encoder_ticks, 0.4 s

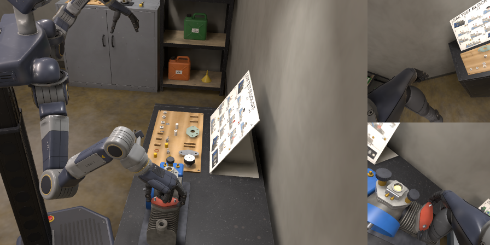R joints 90 52 -37 93 45 -93 -10, 364 -596 137, 2 -3 -100, 91 -42 3, 77, tips 15 1 124, 24 94 125, 6 93 125, -10 42 58, -22 41 53. L joints 71 101 -43 103 91 -103 35, 422 298 359, 0 0 -100, -100 0 0, 96, tips 15 12 123, 21 -106 124, 4 -106 125, -13 -107 122, -28 -104 102. Torso joints 620. Base. Camera 155 -1294 887, 29 79 -55, 95 -32 4
3068,2634,1629,3104,2563,992,1934,77,15,1,124,24,94,125,6,93,125,-10,42,58,-22,41,53,2856,3199,1564,3219,3080,876,2441,96,15,12,123,21,-106,124,4,-106,125,-13,-107,122,-28,-104,102,620,0,0,2048

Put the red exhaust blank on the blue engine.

3068,2631,1628,3105,2561,995,1932,62,15,8,125,24,90,126,6,91,125,-11,42,58,-21,40,53,2856,3199,1564,3219,3080,876,2441,96,15,12,123,21,-106,124,4,-106,125,-13,-107,122,-28,-104,102,620,0,0,2048
